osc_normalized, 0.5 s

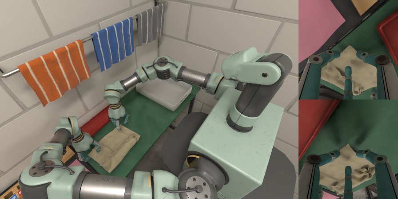R 540 57 857, -8 7 -99, -96 -26 6, 46, tips 0 -31 147, 27 16 147, -27 16 147. L 536 265 855, -7 -8 -99, 98 -17 -5, 45, tips 0 31 147, 27 -15 147, -26 -15 147. Base. Camera 49 362 1625, 45 -53 -72, -78 -62 -3

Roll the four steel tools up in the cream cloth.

[0.010, 0.000, -0.065, 0.011, -0.005, 0.000, 0.35, 0.000, 0.000, 0.000, 0.000, 0.000, 0.000, 0.000, 0.000, 0.000, 0.012, -0.007, -0.061, 0.000, 0.000, 0.000, 0.36, 0.000, 0.000, 0.000, 0.000, 0.000, 0.000, 0.000, 0.000, 0.000, 0.000, 0.000, 0.000]
